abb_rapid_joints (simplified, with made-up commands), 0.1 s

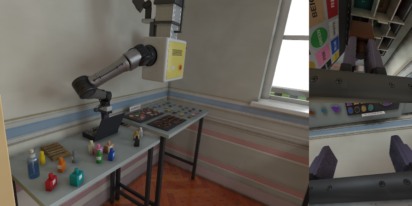R joints 120 74 -84 140 -57 105 -109, 281 -300 1442, 0 0 -100, 0 100 0, 94. L joints 41 53 -87 118 46 -73 -23, 330 233 968, 0 -1 -100, 100 -5 0, 17. Torso joints 586. Base. Camera -643 1210 1476, 48 -84 -26, -85 -52 7
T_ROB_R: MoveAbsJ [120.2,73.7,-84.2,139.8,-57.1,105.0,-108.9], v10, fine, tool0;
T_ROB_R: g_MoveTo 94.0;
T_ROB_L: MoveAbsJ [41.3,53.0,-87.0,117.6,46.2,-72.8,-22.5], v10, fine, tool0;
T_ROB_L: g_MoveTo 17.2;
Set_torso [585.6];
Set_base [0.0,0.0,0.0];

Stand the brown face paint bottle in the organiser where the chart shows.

T_ROB_L: MoveAbsJ [41.1,52.7,-87.2,116.7,46.0,-72.2,-23.2], v40, fine, tool0;
T_ROB_L: g_MoveTo 0.0;
Set_base [-0.1,0.0,0.0];
